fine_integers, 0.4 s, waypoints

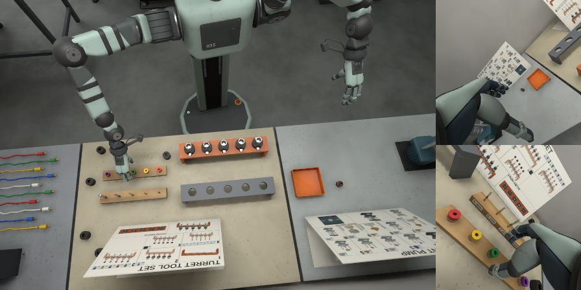R 452 -466 65, 0 0 -100, 98 -20 0, 58, tips 12 4 104, 20 75 105, 5 75 105, -8 34 55. L 430 344 355, 0 0 -100, -100 0 0, 81, tips 13 10 103, 18 -89 104, 3 -89 105, -11 -90 102. Base. Camera 785 -162 1087, -33 7 -94, 23 97 0
45232,-46605,6503,-24360,-19831,84,5849,1236,380,10447,2022,7486,10531,483,7491,10537,-810,3401,5537,42961,34405,35475,22206,-22208,-27,8060,1262,1027,10332,1774,-8899,10427,335,-8948,10526,-1055,-9013,10208,0,0,0

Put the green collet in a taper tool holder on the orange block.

45290,-46573,6375,-24362,-19833,86,5570,1236,580,10447,2022,7286,10531,483,7290,10537,-812,3400,5546,42934,34442,35473,22207,-22207,-3,8060,1262,1028,10332,1774,-8899,10427,336,-8948,10526,-1055,-9013,10209,9,25,3
